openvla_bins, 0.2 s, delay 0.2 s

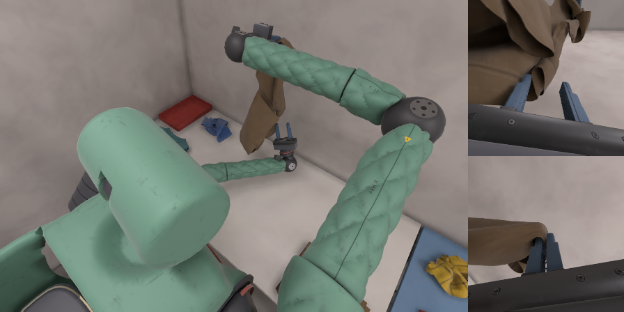R 149 -411 903, 65 -40 65, 13 -79 -61, 4. L 234 -146 1231, -22 -90 -39, 85 2 -53, 46. Base. Camera 1124, 0 -68 -73

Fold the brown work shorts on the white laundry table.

128 128 128 128 128 128 0 125 127 129 128 128 128 106 128 128 128
